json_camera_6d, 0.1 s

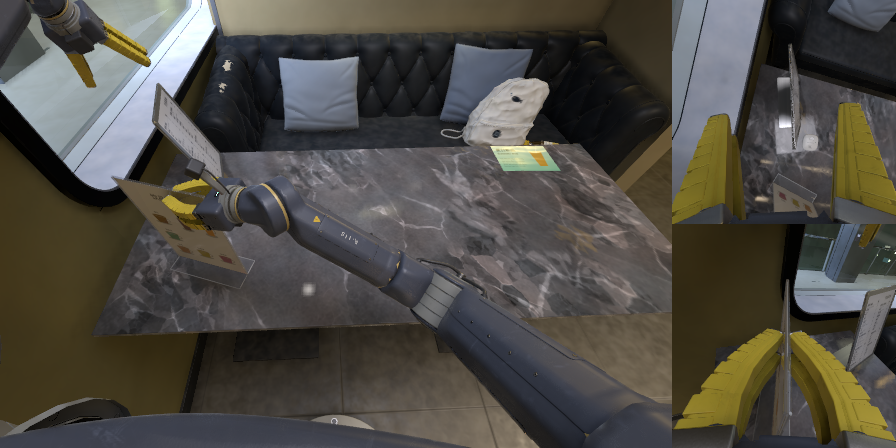R -320 -45 600, -92 -7 38, 29 -76 57, 3. L -528 -374 734, 2 19 98, 91 -40 6, 110. Camera 729, 0 -63 -77
{"right": {"position": [-0.320, -0.045, 0.600], "rotation": [-0.256, -0.641, -0.724, 0.294, -0.765, 0.573], "gripper": 0.003}, "left": {"position": [-0.528, -0.374, 0.734], "rotation": [-0.405, -0.896, 0.180, 0.914, -0.401, 0.062], "gripper": 0.110}}

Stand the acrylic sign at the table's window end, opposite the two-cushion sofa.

{"right": {"position": [-0.319, -0.046, 0.599], "rotation": [-0.257, -0.638, -0.725, 0.291, -0.767, 0.572], "gripper": 0.000}, "left": {"position": [-0.528, -0.374, 0.734], "rotation": [-0.405, -0.896, 0.180, 0.914, -0.401, 0.061], "gripper": 0.110}}
